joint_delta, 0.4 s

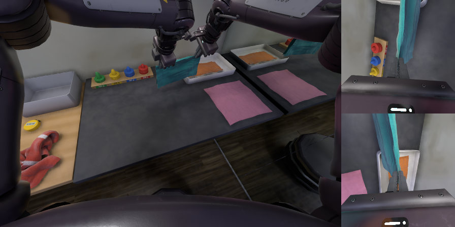R joints 119 18 -123 59 -52 23 25, 743 -133 180, 49 18 -85, 76 40 52, 2. L joints 129 -2 -127 71 -67 18 97, 651 41 180, 48 18 -86, -76 -40 -51, 2. Torso joints 609. Base. Head 0 52. Camera 132 -1 493, 61 0 -79, 0 -100 0

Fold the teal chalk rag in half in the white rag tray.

R497498499495502502499498 L498498498495501501499498 B505499498 E499500
